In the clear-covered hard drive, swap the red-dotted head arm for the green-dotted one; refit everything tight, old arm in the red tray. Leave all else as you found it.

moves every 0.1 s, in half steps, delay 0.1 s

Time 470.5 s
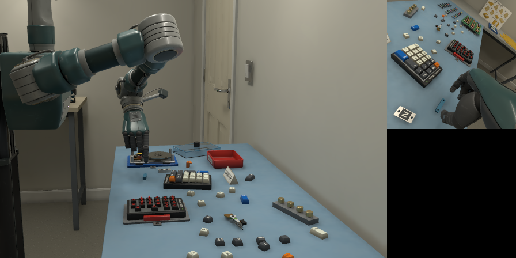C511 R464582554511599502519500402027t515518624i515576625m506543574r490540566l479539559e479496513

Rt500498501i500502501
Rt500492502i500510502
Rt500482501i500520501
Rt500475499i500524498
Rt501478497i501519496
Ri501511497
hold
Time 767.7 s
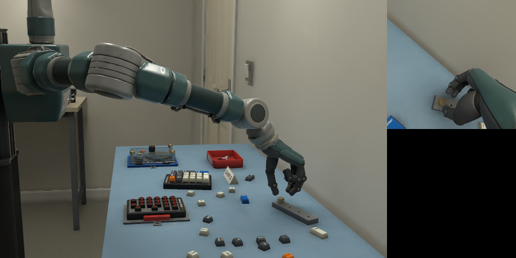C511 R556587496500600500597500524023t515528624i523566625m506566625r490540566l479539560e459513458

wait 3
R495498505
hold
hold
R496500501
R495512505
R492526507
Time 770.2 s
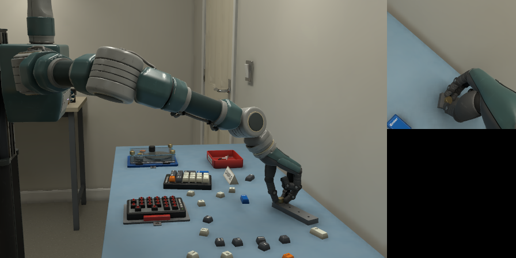C511 R555592497500600500597500523009t515534624i524558626m506558625r490540565l479539559e460515459

Ri499493498m500494498r500500497l501501497
hold
Rr500500497
Rr500501497l500500498
hold
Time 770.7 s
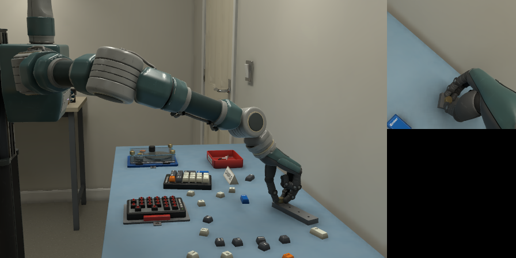C511 R555592497500600500597500523008t515535624i524558626m507557625r490540560l479540554e460515459

R498494502m499495498r500501497l500500498
R498490502
R496486501
R495476503r500501499l500501499e498486500
R497458503
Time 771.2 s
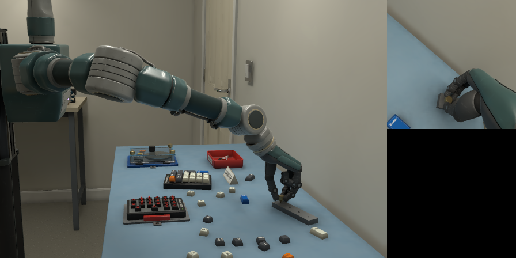C511 R555589497500600500597500523007t515535624i524558626m506557625r490541557l479540552e459513458

R489440512500496500500
R474428525500488500500r499501499l500501499
R451438547500482500500
R428468571500478500500
R414494586498476502500
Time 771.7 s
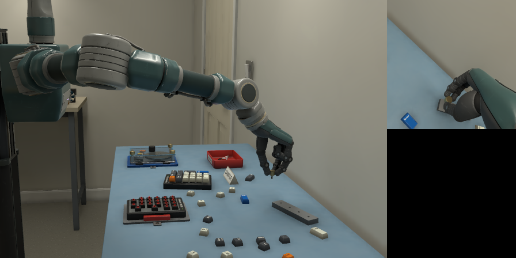C511 R548575504500600500595499533007t515535624i524558626m506557625r490543556l478542551e455508455

R411500592500476502500e488490491
R411500592500476500500
R409500591500476500500
R410500589500476502500
R410500589502476502500
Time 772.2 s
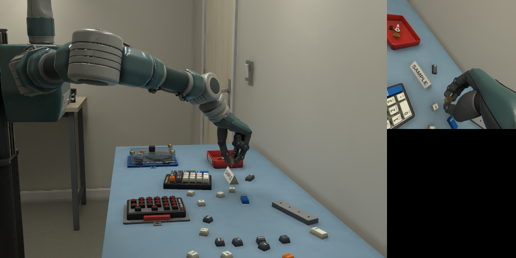C511 R525575528501600499585500553007t515535624i524558626m506557625r489543556l478542551e452506453

R412500590502476500500e514492513
R412500590500476500500
R412498590500476500500
R410500589500476502500
R410500589500476502500
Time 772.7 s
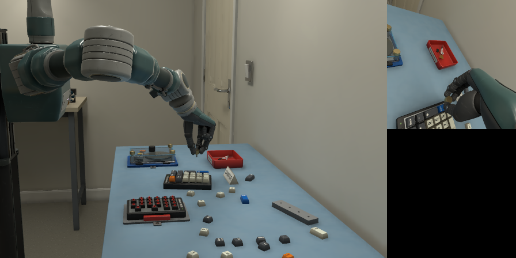C511 R501575552500600500571500571007t515535624i524558626m506557625r489543556l478542551e457504457

R412500590500476500500e543492550
R412500588500476500500e545492559
R412500588500474500500e547494569
R412500590500476500500e549498578
R412500590500476500500e547500586
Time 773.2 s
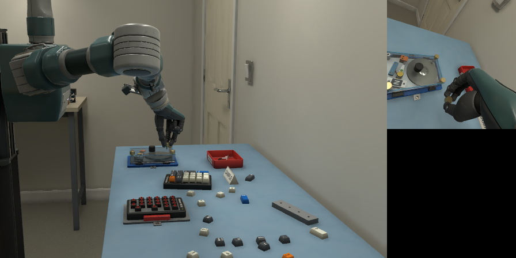C511 R475575578500600499551500586007t515535624i524558626m506557625r489543556l478542551e472503478

R412500588500476500500e543502595
R412500588500476500500e538502602
R414502586500476500500e530506609
R419504581502478500500i498493497m500496498e524508601
R438514560502482500500
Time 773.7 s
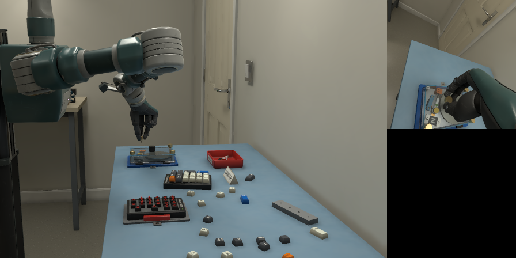C511 R454576599500600499532501595007t515535624i524558626m506557625r489543556l478542551e480503501

R464530533500488500500
R487532514
R495516503
R498504500
hold
